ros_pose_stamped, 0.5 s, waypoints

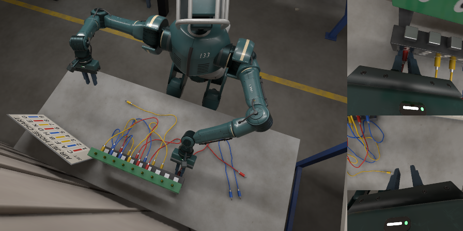R 361 -432 1033, 32 6 -95, 17 -99 0, 28. L 589 121 858, 63 0 -78, -2 -100 -2, 15. Base. Camera 742 191 1935, -36 -18 -91, -37 93 -3
right_pose: {position: {x: 0.3608, y: -0.4324, z: 1.0333}, orientation: {x: -0.983, y: -0.084, z: -0.163, w: 0.016}}
right_gripper: {position: 0.0284}
left_pose: {position: {x: 0.5891, y: 0.1206, z: 0.8580}, orientation: {x: -0.943, y: 0.010, z: -0.333, w: 0.006}}
left_gripper: {position: 0.0151}
base: {forward: 0.0000, left: 0.0000, turn_left: 0.000}

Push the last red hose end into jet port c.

right_pose: {position: {x: 0.3610, y: -0.4324, z: 1.0332}, orientation: {x: -0.983, y: -0.084, z: -0.163, w: 0.016}}
left_pose: {position: {x: 0.5801, y: 0.1205, z: 0.8646}, orientation: {x: -0.943, y: 0.013, z: -0.332, w: 0.006}}
left_gripper: {position: 0.0285}
base: {forward: -0.0001, left: 0.0002, turn_left: 0.000}
